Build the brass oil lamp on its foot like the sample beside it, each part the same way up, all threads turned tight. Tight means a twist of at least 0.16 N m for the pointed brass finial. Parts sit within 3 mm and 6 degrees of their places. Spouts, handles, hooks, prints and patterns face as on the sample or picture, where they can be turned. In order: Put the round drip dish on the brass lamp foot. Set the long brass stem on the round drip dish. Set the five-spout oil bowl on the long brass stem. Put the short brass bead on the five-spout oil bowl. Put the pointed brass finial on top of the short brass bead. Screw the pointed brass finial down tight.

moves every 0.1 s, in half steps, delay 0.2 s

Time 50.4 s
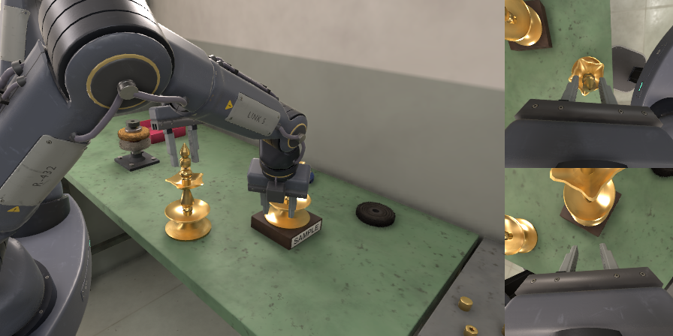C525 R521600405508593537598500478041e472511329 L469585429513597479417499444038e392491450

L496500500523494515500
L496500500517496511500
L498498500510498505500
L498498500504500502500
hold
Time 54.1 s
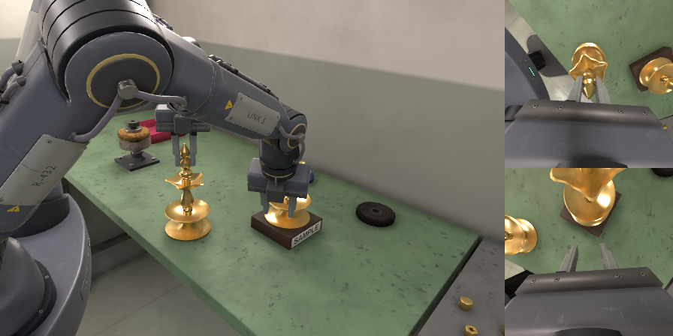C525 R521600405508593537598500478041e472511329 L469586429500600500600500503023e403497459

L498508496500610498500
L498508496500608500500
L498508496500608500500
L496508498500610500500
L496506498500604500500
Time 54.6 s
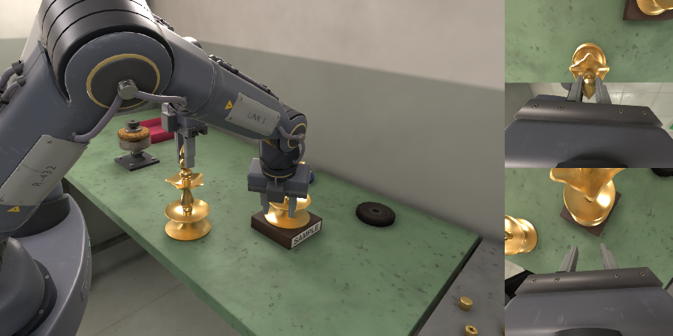C525 R521600405508593537598500478041e472511329 L469586429499600500556500417023e405499464

L496504498500580500500
L496500498500554500500
L496500498500526500500
hold
L496500498500502500500
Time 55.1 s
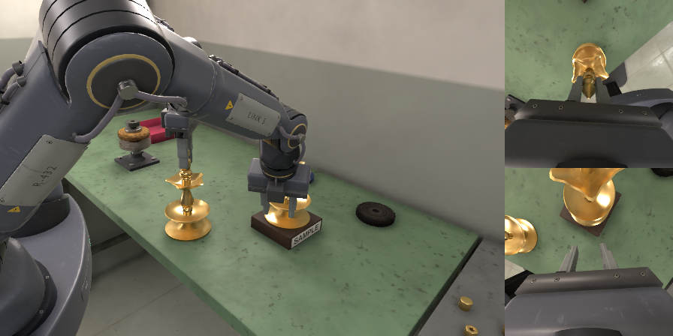C525 R521600405508593537598500478041e472511329 L469586429499600500488500401023e406502468

hold
L496500498500500500510
hold
hold
L498498500
hold
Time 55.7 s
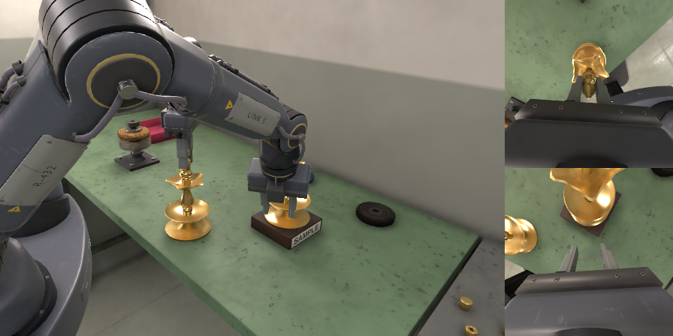C525 R521600405508593537598500478041e472511329 L469586429499600500487500401031e406502468

hold
hold
L498500498500456500500
L498500498500410500500
L498498500500390498500
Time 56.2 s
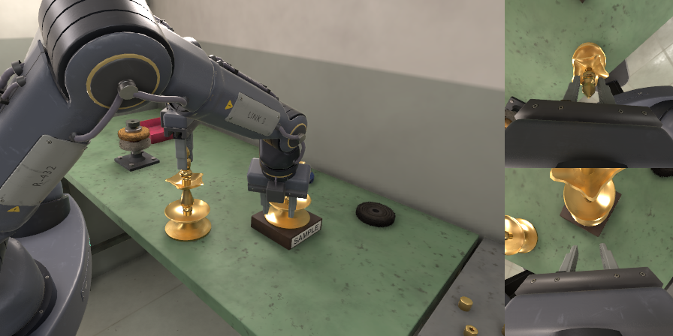C525 R521600405508593537598500478041e472511329 L469586429499600500490500400033e406502468

L498498500500386498500
L498498500500388500500
L498498498500390500500
L498498498500390500500
L498500500500390500500
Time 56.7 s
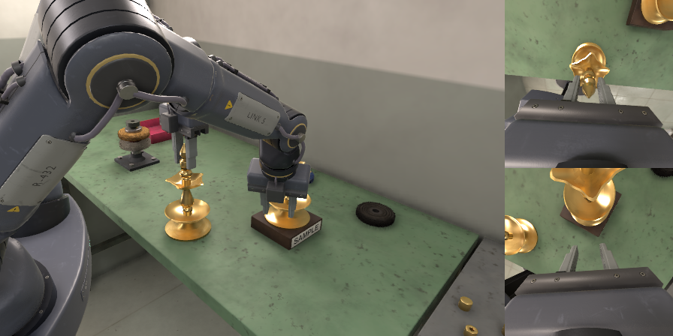C525 R521600405508593537598500478041e472511329 L469586429500600500579500439033e405499463

L498500500500390500500
L498500500500388500500
L498498500500390500500
L498498500500388500500
L498498500500388500500
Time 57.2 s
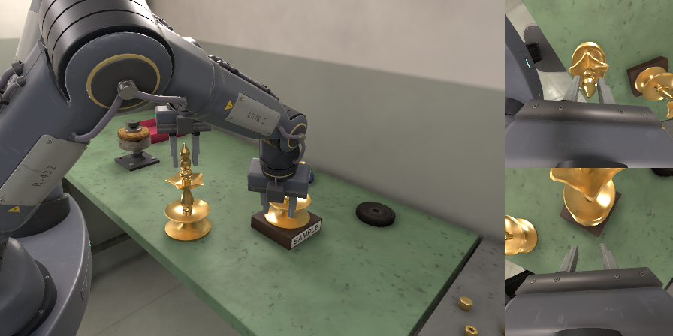C525 R521600405508593537598500478041e472511329 L469586429500600500594500535033e403496458

L498500500500390500500
L498500500500388500500
L498498498500390500500
L498498498500390500500
L498498500500388500500
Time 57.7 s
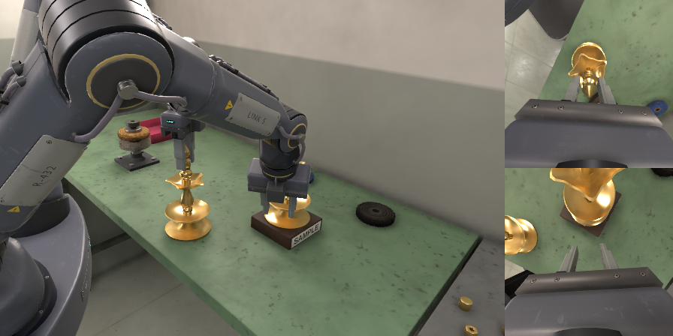C525 R521600405508593537598500478041e472511329 L469586429500600500518500598033e402494454

L498500500500388500500
L498500500500390500500
L498500500500388500500
L498498500500388500500
L498498500500388500500
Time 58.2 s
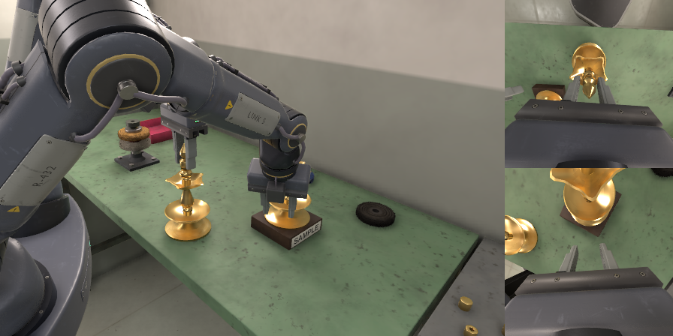C525 R521600405508593537598500478041e472511329 L469586429500600500425500566033e401493449

L498498498500390500500
L498498500502388500500
L498500500500388500500
L498500500500390498500
L496500498500396500500
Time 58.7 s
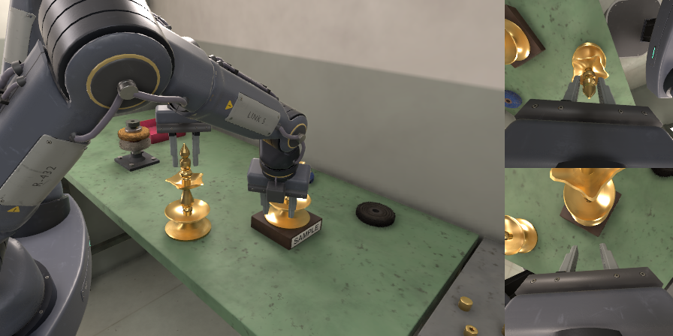C525 R521600405508593537598500478041e472511329 L469586429499600500405500470033e401492444

L496498498500436500500
L498498500500474500500
hold
hold
L498500500500502500467
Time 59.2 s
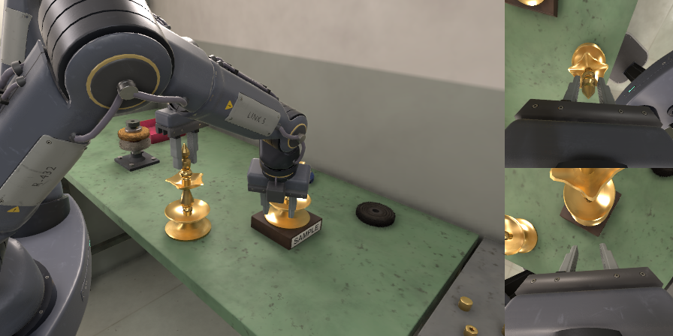C525 R521600405508593537598500478041e472511329 L469586429500600500439500421033e400491440

hold
hold
hold
hold
hold
hold
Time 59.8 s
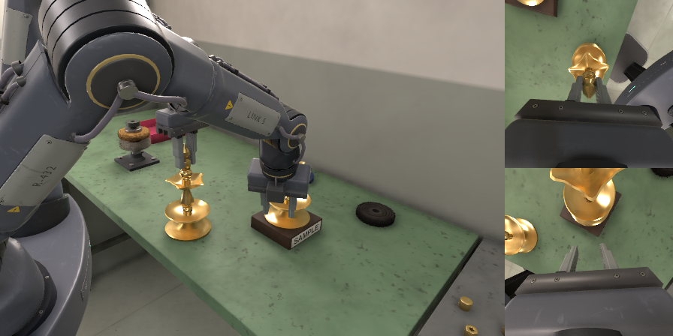C525 R521600405508593537598500478041e472511329 L469586429499600500438500421023e400491440

hold
L498502500500514500500
L498506500500534500500
L498506500500566500500
L498506500500592500500
L498506500500604500500
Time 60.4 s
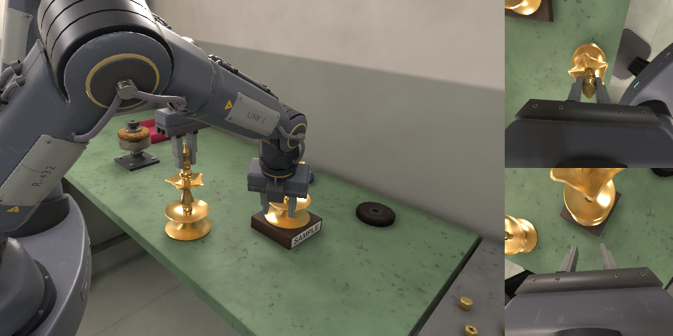C525 R521600405508593537598500478041e472511329 L469586429499600500426500433023e401491440

L498506500500606498500
L498506500500608498500
L498506500500606500500
L498506500500608500500
L498506500500608498500
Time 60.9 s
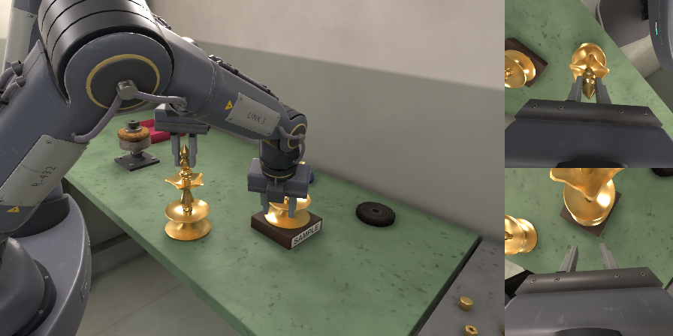C525 R521600405508593537598500478041e472511329 L469586429500600500402500522023e401492445

L500506500500608500500
L500506500500606500500
L500506500500606498500
L500506500500606500500
L500506498500606500500
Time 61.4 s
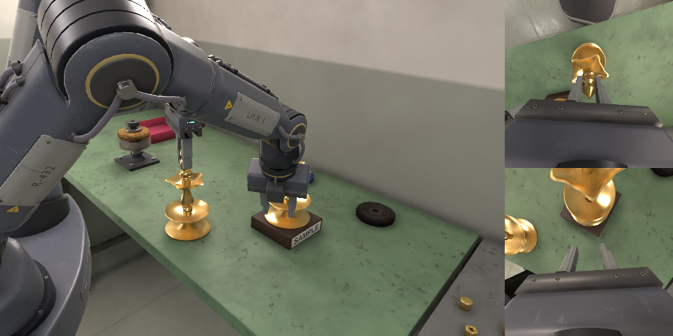C525 R521600405508593537598500478041e472511329 L469586429500600500464500593023e402493450

L500506498500608500500
L500506498500606500500
L500506498500606500500
L500506498500604500500
L500506498500608500500
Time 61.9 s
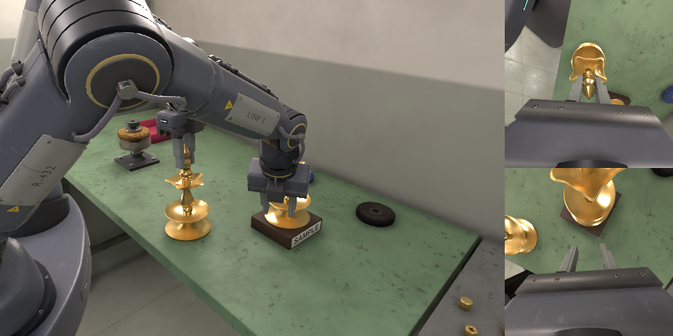C525 R521600405508593537598500478041e472511329 L469586429500600500557500582023e402495455

L500506498500606500500
L498506498500608500500
L498506498500608500500
L498506498500608500500
L498506498500608500500
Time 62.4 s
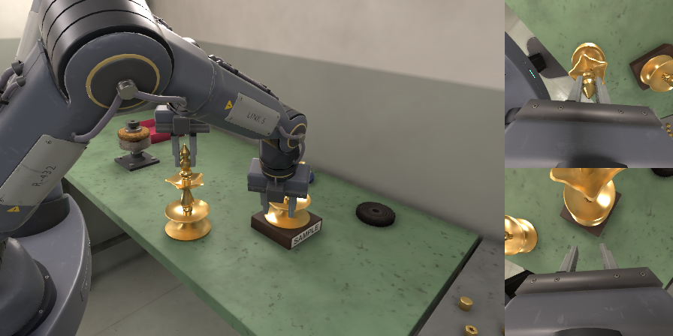C525 R521600405508593537598500478041e472511329 L469586429500600500600500499023e403497459

L498506498500610500500
L498506498500606500500
L498506498500604500500
L498506498500608500500
L498506498500604500500
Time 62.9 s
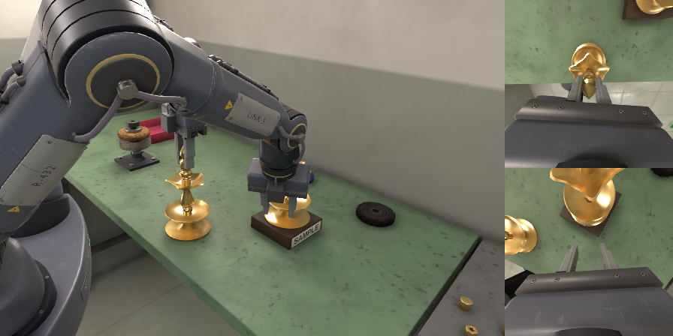C525 R521600405508593537598500478041e472511329 L469586429500600500555500417023e405499464

L498502498500580500500
L498500498500552500500
L496498498500526500500
hold
hold
